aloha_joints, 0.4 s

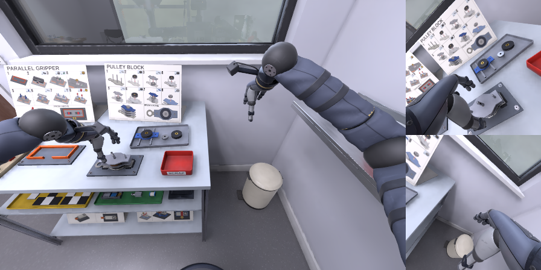R joints 87 29 -63 92 -124 96 -126, 619 -112 203, 0 0 -100, 100 0 0, 96, tips 15 -12 123, 21 106 124, 4 106 125, -13 107 122, -28 104 102. L joints 90 90 -85 126 66 -67 48, 457 388 97, 0 0 -100, -99 -13 0, 77, tips 15 -1 125, 24 -93 126, 7 -93 126, -10 -40 66, -21 -39 59. Torso joints 631. Base. Camera 133 9 490, 74 8 -66, 11 -99 0
[1.566, 1.572, -1.491, 2.202, 1.148, -1.174, 0.839, 0.80, 0.015, -0.001, 0.125, 0.024, -0.093, 0.126, 0.007, -0.093, 0.126, -0.010, -0.040, 0.066, -0.021, -0.039, 0.059, 1.520, 0.497, -1.101, 1.610, -2.169, 1.667, -2.205, 1.00, 0.015, -0.012, 0.123, 0.021, 0.106, 0.124, 0.004, 0.106, 0.125, -0.013, 0.107, 0.122, -0.028, 0.104, 0.102, 0.631, 0.000, 0.000, 0.000]

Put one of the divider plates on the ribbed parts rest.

[1.486, 1.576, -1.544, 2.204, 1.047, -1.077, 0.891, 0.71, 0.015, -0.006, 0.125, 0.024, -0.087, 0.126, 0.006, -0.087, 0.126, -0.010, -0.040, 0.066, -0.021, -0.039, 0.059, 1.519, 0.498, -1.101, 1.611, -2.169, 1.667, -2.205, 1.00, 0.015, -0.012, 0.123, 0.021, 0.106, 0.124, 0.004, 0.106, 0.125, -0.013, 0.107, 0.122, -0.028, 0.104, 0.102, 0.631, 0.000, 0.000, 0.000]
